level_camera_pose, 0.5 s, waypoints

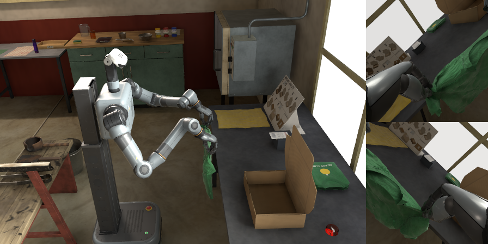R 108 1090 1626, 0 100 1, 98 0 18, 0, tips 15 42 124, 24 53 125, 6 55 126, -13 48 121. L 106 1089 1923, 1 100 0, -99 1 17, 0, tips 15 -40 124, 24 -54 126, 6 -55 124, -13 -48 121. Base. Camera 1210, -2 48 87, 100 4 0
R527773657500600501598500518000t500500500i500500500m500500500r500500500 L527772731501600500401501517000t500500500i500500500m500500500r500500500 B500500500

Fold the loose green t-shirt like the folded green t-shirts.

R528773657500600500598500518000t507534482i498478489m500486493 L527773731501600500401501517000t507467483i498523489m500509496 B591500500
